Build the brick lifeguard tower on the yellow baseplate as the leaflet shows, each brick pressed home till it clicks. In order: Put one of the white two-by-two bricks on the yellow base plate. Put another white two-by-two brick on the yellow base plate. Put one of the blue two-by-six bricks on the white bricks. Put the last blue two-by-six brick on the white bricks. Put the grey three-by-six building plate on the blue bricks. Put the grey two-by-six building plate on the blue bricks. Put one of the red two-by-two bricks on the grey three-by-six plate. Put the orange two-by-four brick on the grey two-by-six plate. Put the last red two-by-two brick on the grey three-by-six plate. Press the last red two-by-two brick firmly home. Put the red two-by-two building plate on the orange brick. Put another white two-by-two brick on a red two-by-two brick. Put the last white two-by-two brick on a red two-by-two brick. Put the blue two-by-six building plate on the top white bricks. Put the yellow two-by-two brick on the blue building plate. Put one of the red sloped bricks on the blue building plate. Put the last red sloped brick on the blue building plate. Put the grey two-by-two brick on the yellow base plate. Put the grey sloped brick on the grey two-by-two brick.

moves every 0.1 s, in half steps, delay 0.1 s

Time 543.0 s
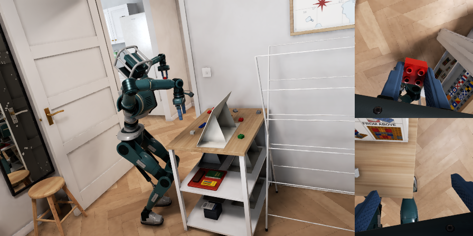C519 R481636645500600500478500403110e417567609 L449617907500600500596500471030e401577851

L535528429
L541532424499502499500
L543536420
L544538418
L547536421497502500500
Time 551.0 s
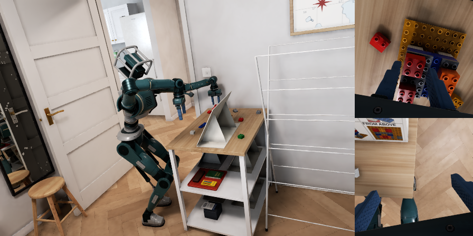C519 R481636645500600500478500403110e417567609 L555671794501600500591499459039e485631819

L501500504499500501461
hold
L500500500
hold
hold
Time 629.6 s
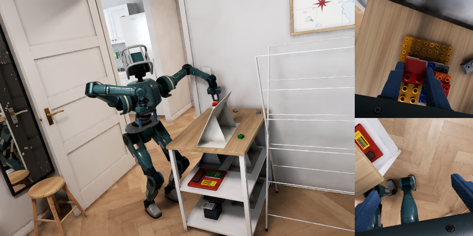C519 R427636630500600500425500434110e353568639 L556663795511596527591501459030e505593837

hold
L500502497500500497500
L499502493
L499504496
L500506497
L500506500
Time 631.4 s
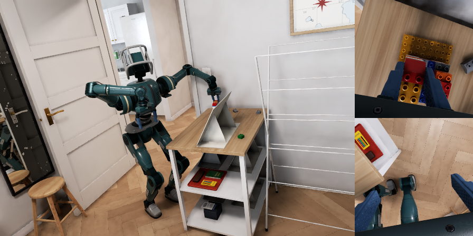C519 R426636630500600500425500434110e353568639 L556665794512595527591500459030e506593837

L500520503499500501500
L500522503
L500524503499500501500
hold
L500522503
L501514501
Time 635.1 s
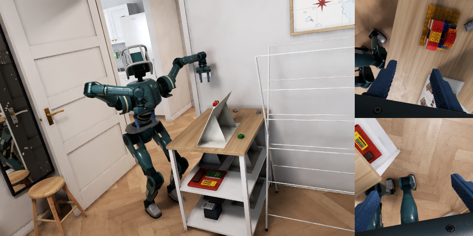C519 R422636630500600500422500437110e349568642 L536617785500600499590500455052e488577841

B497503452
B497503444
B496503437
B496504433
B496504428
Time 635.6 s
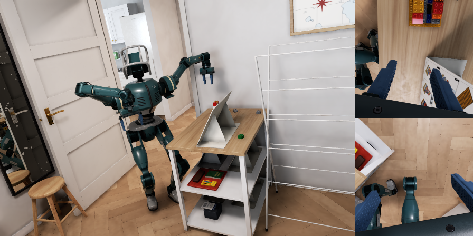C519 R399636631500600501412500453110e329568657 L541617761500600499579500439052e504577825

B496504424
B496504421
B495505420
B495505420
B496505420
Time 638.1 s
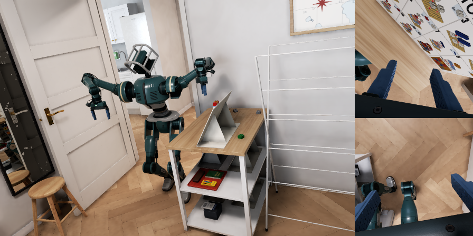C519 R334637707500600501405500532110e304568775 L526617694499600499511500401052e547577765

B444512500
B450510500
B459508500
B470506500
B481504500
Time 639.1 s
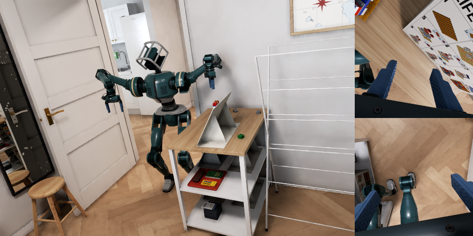C519 R351637737500600500405500532110e322568806 L542617724499600499510499401052e564577795

hold
hold
L521478508500492500500
L546458517500482500500
L571464527500472500500
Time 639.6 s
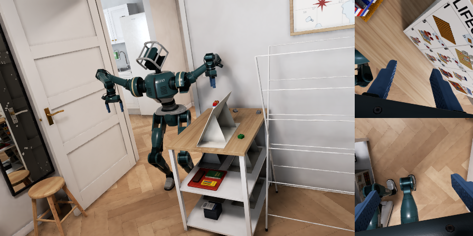C519 R351637738500600500405500532110e322568806 L546613725499600499515499401052e564576796

L591480531500464500500
L602494531500456500500
L605504531501450499500
L603512533501446499500
L602518531501442499500
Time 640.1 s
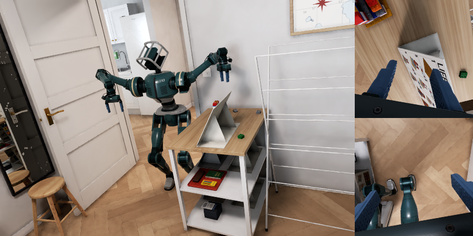C519 R351636738500600500405500532110e322568806 L572610733498600499552500414052e561575805

L599526528501440499500
L599534528500436497500
L594542528500434497500
L591548528500434500500
L588556525500432500500
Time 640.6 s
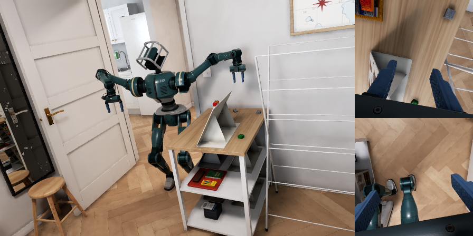C519 R351636738500600500405500532110e322568806 L598619741498600499591501458052e561576806

L584562523500432497500
L578568523500432497500
L573574520501434499500
L564584517501436499500
L557590515500438497500
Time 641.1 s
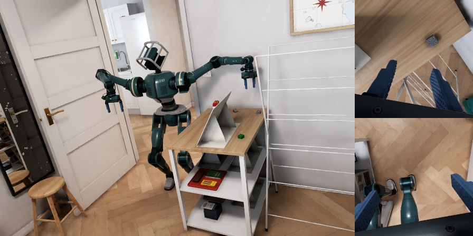C519 R351636738500600500405500532110e322568806 L620637747498600499598502520052e565582800

L550594513499440499500
L542596510499444499500
L532602506501448499500
L525602504501454499500
L518594502499462499500
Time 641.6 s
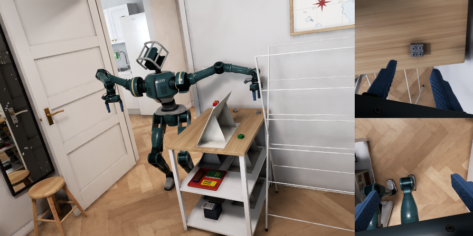C519 R351636738500600500405500532110e322568806 L632664751499600498574502567052e570593792

L511584503499470499500e509546483
L504568502501478499500
L501552499501484499500
L501528499
hold
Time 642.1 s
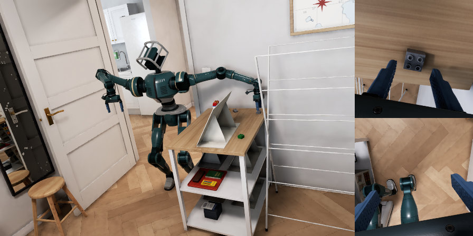C519 R351636738500600500405500532110e322568806 L634683751500600498556501583052e572604786

hold
hold
L496514501500498500500
L491526502
L493528501
L499524501
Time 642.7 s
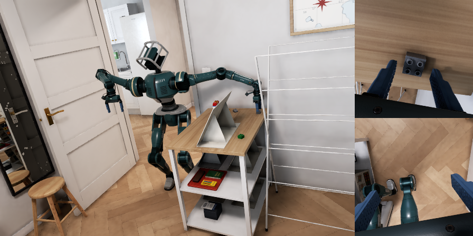C519 R351636738500600500405500532110e322568806 L633686751500600498555501583052e572605786

L500518500
L500510500500500500460
L500504500500500500460
L500500500500500500460
L500500500500500500460
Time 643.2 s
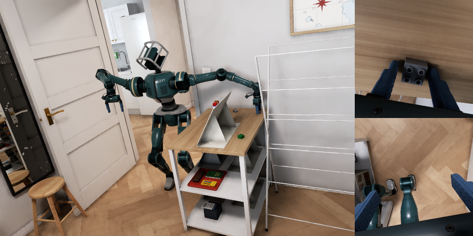C519 R351636738500600500405500532110e322568806 L633690751500600498556501583042e572607785

L501500501500500500467
hold
L500496500
L497470500500506500500
L497440500500512500500
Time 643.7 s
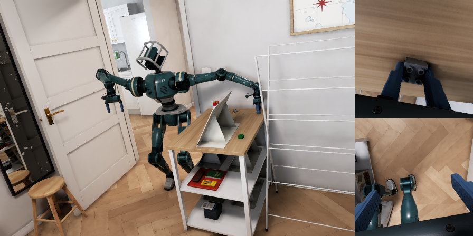C519 R351636738500600500405500532110e322568806 L633690751500600498556502583030e572607785

L494416500500522500500
L489404497499532501500
L483396494499540501500e490456534
L476398492500546500500
L468402492501550501500
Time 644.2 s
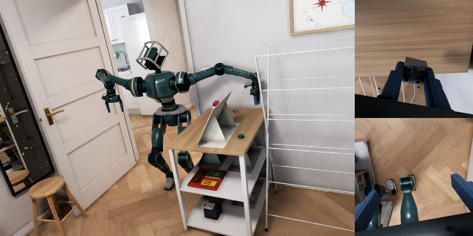C519 R351637738500600500405500532110e322568806 L631667751500600498574502567030e570595793

L461404487501556501500
L453406484499560501500
L446410482499562501500
L437416482501564501500
L432422479501566501500e483476523
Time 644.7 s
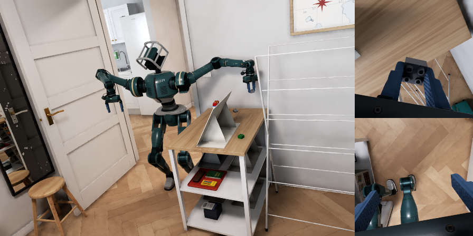C519 R351636738500600500405500532110e322568806 L619641747500600498598500520030e565583801

L426430476500566503500
L420438475500566503500
L415444472499566501500
L411450471499566501500
L405456471500566503500
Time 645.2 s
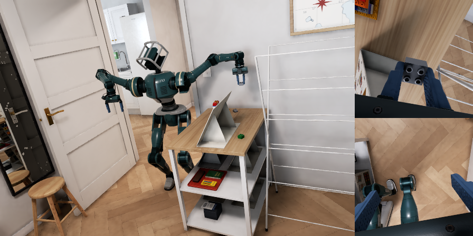C519 R351636738500600500405500532110e322568806 L598622741500600498591500458030e561576806

L404464469500564503500
L402472468501562501500
L401478469501558501500
L399486468500552503500
L398494466500550503500
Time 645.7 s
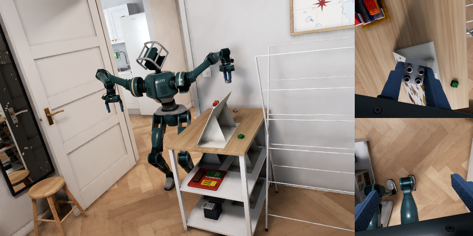C519 R351636738500600500405500532110e322568806 L572612733500600500552500415030e560574806

L399504468500544503500
L404512469499538501500
L422526474499530501500
L441534481500522503500
L469524490
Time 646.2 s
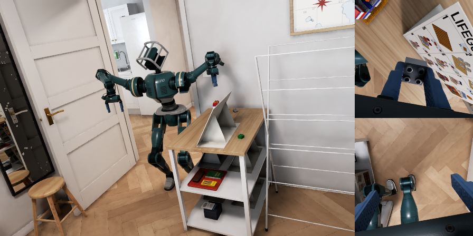C519 R351637738500600500405500532110e322568806 L546614726500600499515499401030e563576797

hold
L500502500
hold
hold
hold
B502499502
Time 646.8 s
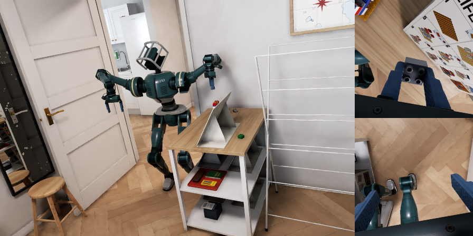C519 R351636738500600500405500532110e322568806 L542617724499600499511500401030e564577795

B506495509
B511489518
B516483528
B522478537
B527474544
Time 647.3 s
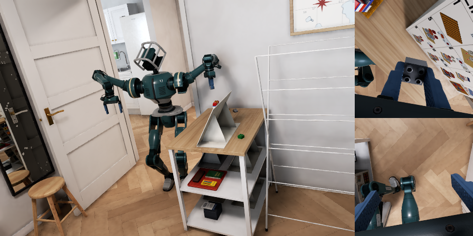C519 R349636728500600500403500525110e317568797 L541617728499600499517499402030e559577799

B530471549
B532469553
B534467556
B535467557
B534467556
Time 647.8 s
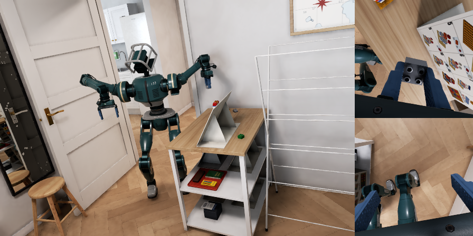C519 R347636699500600501400500506110e303568761 L536617736499600499537499407030e540577809

B533469554
B531471550
B527474545
B522478537
B517483529
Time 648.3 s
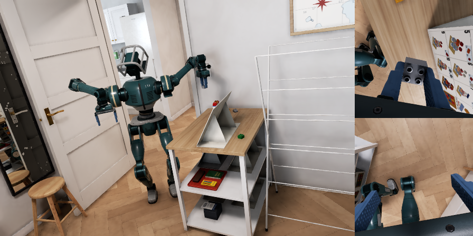C519 R352637670500600501401500487110e296568721 L529617743499600499554500416030e519577816

B512488520
B506494511
hold
hold
hold
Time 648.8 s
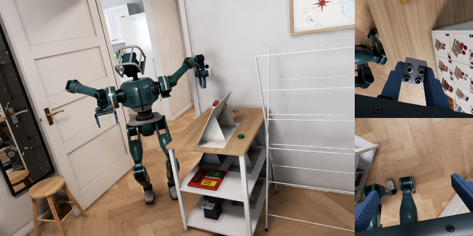C519 R354636663500600501402500481110e295568708 L528617745499600499558500419030e512577817

hold
hold
hold
L518496519500498500500
L538496538500496500500
L550510554500494500500
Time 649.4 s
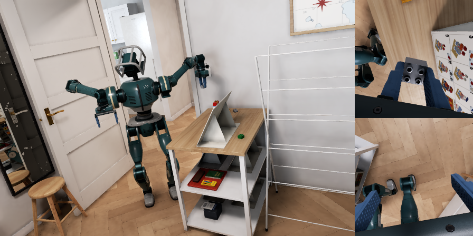C519 R354637663500600501402500481110e295568708 L529616747499600499558500419030e511577818

L558528563500490500500
L561538566500488500500
L560544565501486499500
L560550565501484499500
L557552565501484499500
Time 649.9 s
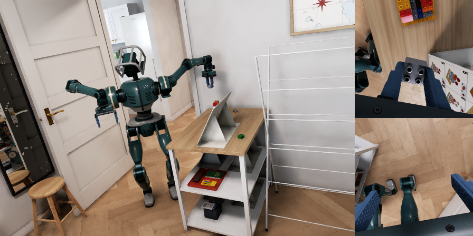C519 R354636663500600501402500481110e295568708 L545624763499600498566500425030e506580826

L554554562501484499500
L551558559501482499500
L549562559500482500500
L549566559500482500500
L546572553501482499500
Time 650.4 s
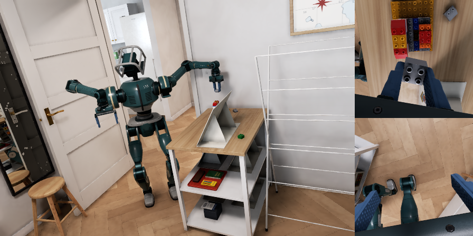C519 R354637663500600501402500481110e295568708 L560640780499600499577500437030e504584830

L542576548501482499500
L538580544499484499500
L535584541499484499500
L530588535501484499500e519534494
L523588528501486499500e520538492
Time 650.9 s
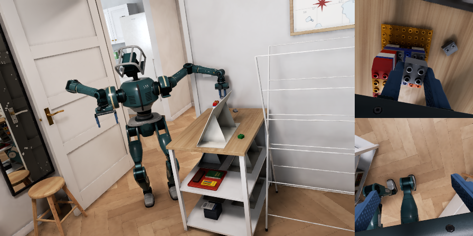C519 R354636663500600501402500481110e295568708 L571662793499600498587500450030e508591829

L518584519501490499500
L512574513501492499500
L505560506500494500500
L501544501
L500522500500498500500
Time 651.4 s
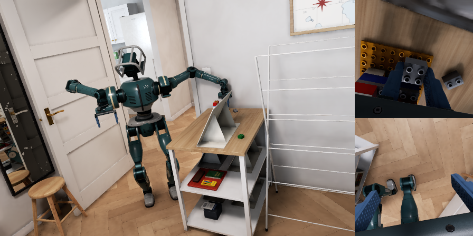C519 R354636663500600501402500481110e295568708 L576683797499600499591500459030e513599826

L500508500
hold
hold
L499502499
L499504499499502499500
L499504499
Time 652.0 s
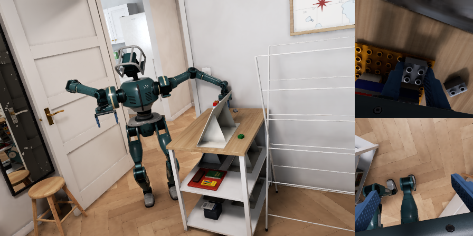C519 R354636663500600501402500481110e295568708 L576687797499600499592500460030e514600825

L500504500
L500506500
L500508500
L499512499
L499518499
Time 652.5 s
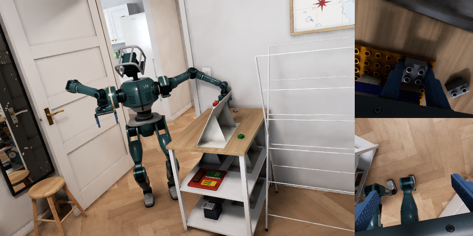C519 R354636663500600501402500481110e295568708 L576688797500600498591499459030e514600826

L499522499
L499520499
L499522499499500501500
L499520499
L499512499
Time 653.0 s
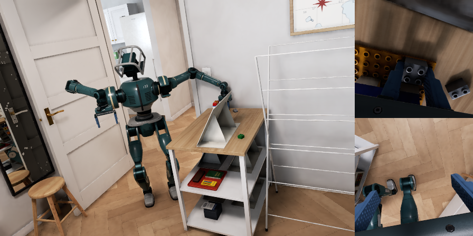C519 R353637663500600501402500481110e295568708 L576689797500600498591499459030e514601825

L499502499
L499500499
hold
hold
L500500500499500501510
L500500500499500501509
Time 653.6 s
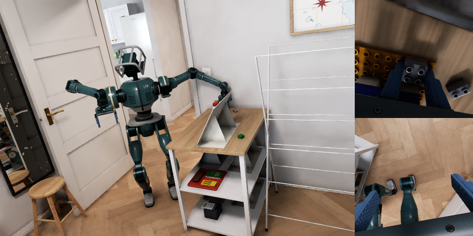C519 R354636663500600501402500481110e295568708 L576689797500600498591499459030e514600825

hold
hold
L500496500e500506503
L500472500e490494509
L500446500500500500513e485480511
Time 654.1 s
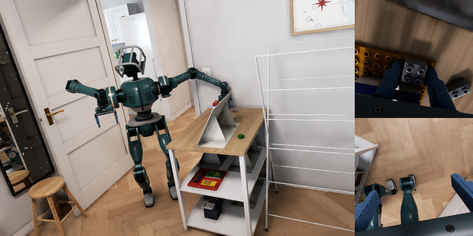C519 R354636663500600500402500481110e295568708 L576688797499600498591500459039e514601826

L499422499500504500500e484474512
L496408496500508500500e480468513
L493404493500510500500e478466512
L489402488500510500500e483470508
L485402484501512501500e486472505
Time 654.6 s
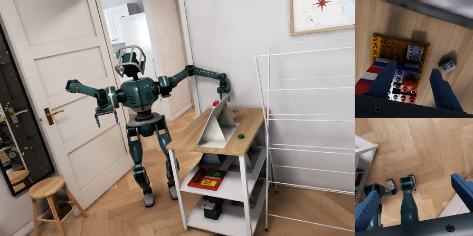C519 R354636663500600500402500481110e295568708 L575667797500600497589499455052e509594829

L481404479501514501500
L477408472500514500500
L473410468500516500500
L468414462500516500500
L461418457499516501500
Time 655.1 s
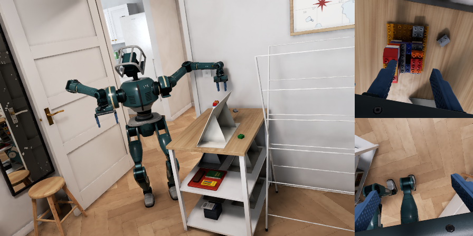C519 R354636663500600500402500481110e295568708 L569641790500600498583499444052e505585830

L457424453499516501500
L454430447500516500500
L447438440500516500500
L443446435501516501500
L442456434501516501500
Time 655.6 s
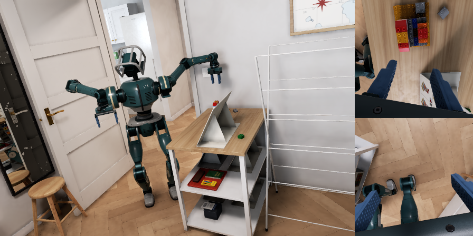C519 R354636663500600501402500481110e295568708 L556620777500600498573499431052e503578828

L438464429499514501500
L436474428499514501500
L435484427499512501500
L437498425499510501500
L439510428499510501500
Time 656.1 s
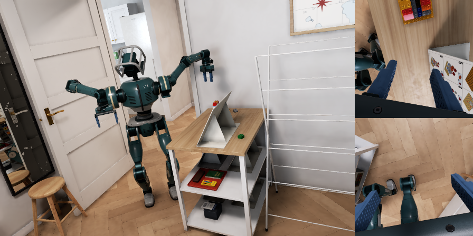C519 R354636663500600500402500481110e295568708 L539611758500600499563499422052e505573823

L451528444499508501500
L468536462499506501500
L482526481
L495508494
hold
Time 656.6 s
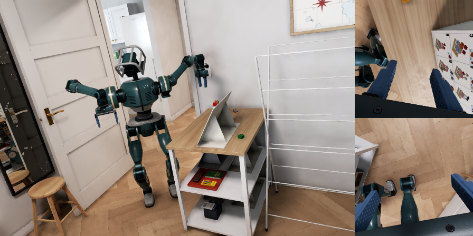C519 R354636663500600501402500481110e295568708 L528617745499600499557500418052e509573817

hold
B499501499
B497502490
B493505473
L500500500 B489509456
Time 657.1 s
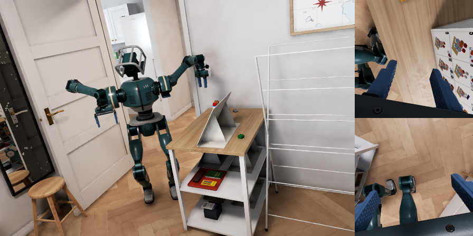C519 R352637665500600501401500484110e295568710 L527617743499600498556499417052e510573817

B486512444
B484514440
B485513441
B488511451
B491507465
